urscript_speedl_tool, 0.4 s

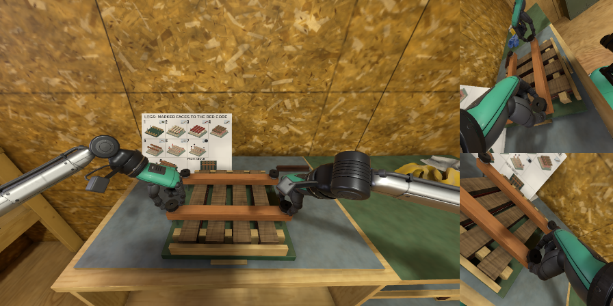R 163 357 296, -1 100 0, -18 0 98, 15, tips 15 28 124, 15 71 125, 6 45 63, -10 43 56, -22 42 51. L -168 357 304, 0 100 0, -98 0 -22, 19, tips 15 -22 125, 15 -70 126, 7 -43 74, -10 -40 66, -21 -39 59. Base. Head 0 26. Camera 870, 0 52 85, 100 0 0

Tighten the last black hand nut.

speedl(in_tool([0.000, 0.000, 0.000, 0.00, 0.00, 0.00]), a=5) # right
rq_move(255) # right
set_thumb([0.000, 0.000, 0.000]) # right
set_index([0.000, 0.000, 0.000]) # right
set_middle([0.000, 0.000, 0.000]) # right
set_ring([0.000, 0.000, 0.000]) # right
set_little([0.000, 0.000, 0.000]) # right
speedl(in_tool([0.002, -0.002, -0.002, 0.00, 0.00, 0.29]), a=5) # left
rq_move(252) # left
set_thumb([0.008, -0.087, -0.033]) # left
set_index([0.013, 0.083, -0.035]) # left
set_middle([0.000, -0.002, -0.010]) # left
set_ring([0.000, 0.000, -0.011]) # left
set_little([0.002, 0.000, -0.008]) # left
set_base([0.000, 0.000, 0.000])
set_head([0.00, 0.00])
